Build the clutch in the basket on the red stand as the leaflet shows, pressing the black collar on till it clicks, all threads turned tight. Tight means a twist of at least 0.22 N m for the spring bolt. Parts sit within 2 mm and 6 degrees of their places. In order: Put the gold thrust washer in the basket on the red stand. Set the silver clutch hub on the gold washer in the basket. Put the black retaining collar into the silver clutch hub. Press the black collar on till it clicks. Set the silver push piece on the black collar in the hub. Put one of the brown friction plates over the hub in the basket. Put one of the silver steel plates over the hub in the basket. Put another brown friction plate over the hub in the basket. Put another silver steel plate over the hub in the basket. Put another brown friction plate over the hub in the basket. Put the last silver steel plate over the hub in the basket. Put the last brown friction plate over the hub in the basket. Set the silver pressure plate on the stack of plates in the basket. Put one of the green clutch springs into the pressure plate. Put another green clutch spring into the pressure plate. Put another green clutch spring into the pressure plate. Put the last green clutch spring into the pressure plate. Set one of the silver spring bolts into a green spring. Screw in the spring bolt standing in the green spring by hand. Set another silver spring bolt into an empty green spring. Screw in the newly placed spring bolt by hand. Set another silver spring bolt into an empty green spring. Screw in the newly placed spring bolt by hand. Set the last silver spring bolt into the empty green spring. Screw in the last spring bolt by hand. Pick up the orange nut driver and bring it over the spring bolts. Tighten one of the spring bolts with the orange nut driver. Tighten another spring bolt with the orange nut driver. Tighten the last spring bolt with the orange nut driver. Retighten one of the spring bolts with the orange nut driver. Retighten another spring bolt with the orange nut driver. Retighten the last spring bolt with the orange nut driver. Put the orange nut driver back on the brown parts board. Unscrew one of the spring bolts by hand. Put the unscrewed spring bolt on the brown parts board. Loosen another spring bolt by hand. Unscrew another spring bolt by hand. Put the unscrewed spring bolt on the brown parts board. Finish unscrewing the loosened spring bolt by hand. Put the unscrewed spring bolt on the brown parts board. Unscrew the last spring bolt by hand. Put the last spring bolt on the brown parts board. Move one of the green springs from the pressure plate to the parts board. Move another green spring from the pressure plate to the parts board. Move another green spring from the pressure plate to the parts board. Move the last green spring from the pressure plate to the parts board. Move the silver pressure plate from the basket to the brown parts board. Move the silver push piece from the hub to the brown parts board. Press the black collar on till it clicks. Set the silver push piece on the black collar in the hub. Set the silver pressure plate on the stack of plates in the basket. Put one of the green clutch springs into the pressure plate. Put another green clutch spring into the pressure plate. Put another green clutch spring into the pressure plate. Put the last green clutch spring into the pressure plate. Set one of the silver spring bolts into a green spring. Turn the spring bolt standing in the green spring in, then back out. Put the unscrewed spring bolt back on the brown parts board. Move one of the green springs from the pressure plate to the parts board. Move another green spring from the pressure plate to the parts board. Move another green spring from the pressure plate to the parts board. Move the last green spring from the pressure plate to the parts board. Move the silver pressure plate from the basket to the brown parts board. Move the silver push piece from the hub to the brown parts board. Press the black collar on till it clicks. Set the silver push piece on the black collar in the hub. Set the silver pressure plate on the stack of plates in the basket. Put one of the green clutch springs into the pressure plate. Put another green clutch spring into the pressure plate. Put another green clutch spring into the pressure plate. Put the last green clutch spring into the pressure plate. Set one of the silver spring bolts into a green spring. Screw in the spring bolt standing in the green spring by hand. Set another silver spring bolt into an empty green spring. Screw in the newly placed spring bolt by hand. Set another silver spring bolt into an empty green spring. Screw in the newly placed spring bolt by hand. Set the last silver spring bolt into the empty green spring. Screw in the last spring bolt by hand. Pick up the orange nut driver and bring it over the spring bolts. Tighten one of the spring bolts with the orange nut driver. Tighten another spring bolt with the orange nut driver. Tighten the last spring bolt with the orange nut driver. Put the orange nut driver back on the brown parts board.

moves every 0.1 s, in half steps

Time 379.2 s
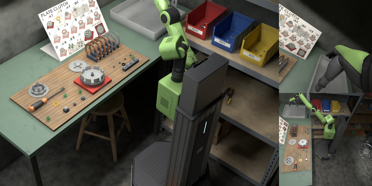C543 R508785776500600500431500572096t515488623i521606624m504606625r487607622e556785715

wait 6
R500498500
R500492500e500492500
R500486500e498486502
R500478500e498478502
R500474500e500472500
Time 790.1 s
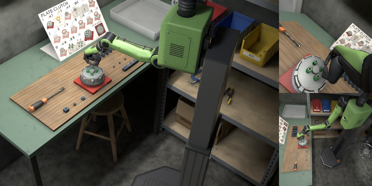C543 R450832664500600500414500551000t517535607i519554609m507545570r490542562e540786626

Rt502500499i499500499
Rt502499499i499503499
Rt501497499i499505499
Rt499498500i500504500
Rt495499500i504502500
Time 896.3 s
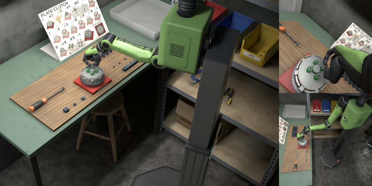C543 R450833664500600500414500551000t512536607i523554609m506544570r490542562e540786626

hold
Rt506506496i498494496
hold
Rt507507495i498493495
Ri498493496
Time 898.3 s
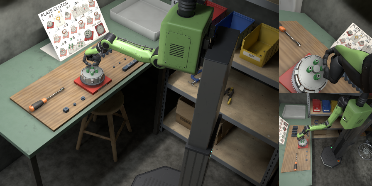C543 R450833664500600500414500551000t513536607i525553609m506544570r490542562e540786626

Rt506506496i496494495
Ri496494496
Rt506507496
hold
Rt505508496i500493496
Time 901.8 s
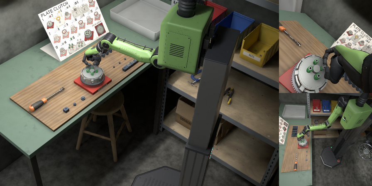C543 R450833664500600500414500551000t510537606i525553608m506544570r490542562e540786626

Rt506506499
hold
Rt506506497i496494496
Rt506506496
hold
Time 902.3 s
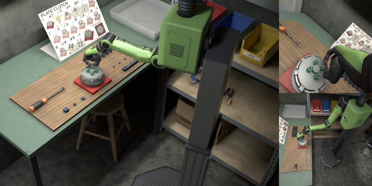C543 R450833664500600500414500551000t513536607i523554609m506544570r490542562e540786626

Rt506507495
Rt506507495i498494495
Ri498494496
Rt505508496
Rt502500499i498501499
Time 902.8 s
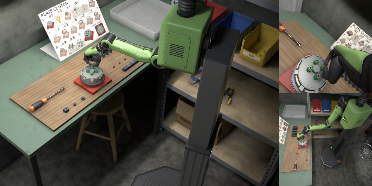C543 R450833664500600500414500551000t517535607i519555609m506544570r490542562e540786626

Rt502498499i498504499
Ri499505499
Rt498498500i502504500
Rt494499500i506501500
Rt490501500i508497500
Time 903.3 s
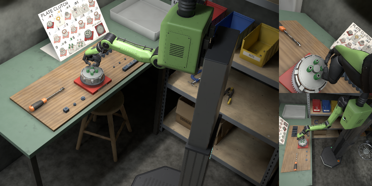C543 R450833664500600500414500551004t515533606i523560608m506544570r490542562e540786626

Rt491502500i507496500
R500500500t496503500i502495500
Rt502506499i498493498
Rt506509498i495491497
Rt507507498
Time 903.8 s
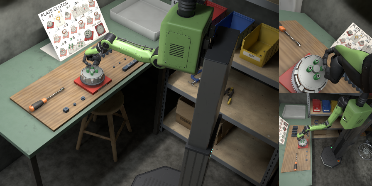C543 R450833664500600500414500551000t510538606i525553608m506544570r490542562e540786626

Ri496494497
hold
Rt507505497
Ri497495496
Rt508504497i497495496
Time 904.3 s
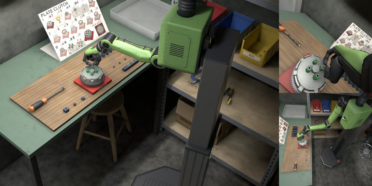C543 R450833665500600500414500551000t512538606i523553608m506544570r490542562e540786626

Ri497495496
Rt508505497
hold
Rt505497500i499502500
Rt505496500i499505500
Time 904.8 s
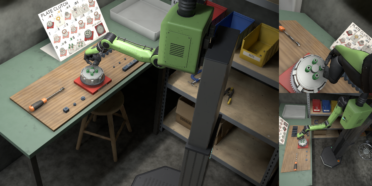C543 R451833665500600500414500551000t515537605i519554607m506544570r490542562e540786626

Rt505495501i499506501
Rt503496501
Rt496499500i504502500
Rt491500500i507499500
Rt490502500i508497500
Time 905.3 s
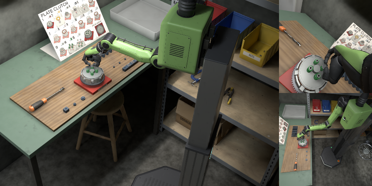C543 R450833664500600500414500551004t512533606i524559608m506544570r490542562e540786626

Rt494502500i505496500
Rt500505499i500494498
Rt505508498i496492497
Rt506509498i494491497
Rt506506499
